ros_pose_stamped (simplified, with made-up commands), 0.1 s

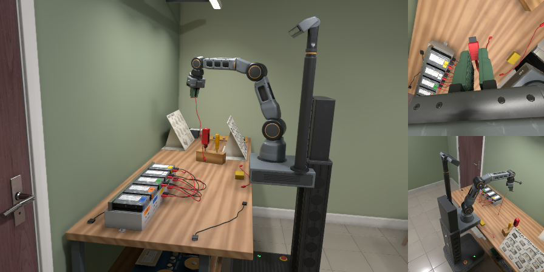R 525 -151 464, 16 -18 -97, -77 -64 -1, 11. Base. Camera 216 1671 598, 13 -97 -20, -99 -14 3
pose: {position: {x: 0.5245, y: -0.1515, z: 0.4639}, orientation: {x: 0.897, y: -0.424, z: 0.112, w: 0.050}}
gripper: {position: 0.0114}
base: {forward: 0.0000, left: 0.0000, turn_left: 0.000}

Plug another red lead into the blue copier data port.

pose: {position: {x: 0.5245, y: -0.1514, z: 0.4640}, orientation: {x: 0.897, y: -0.424, z: 0.112, w: 0.050}}
gripper: {position: 0.0004}
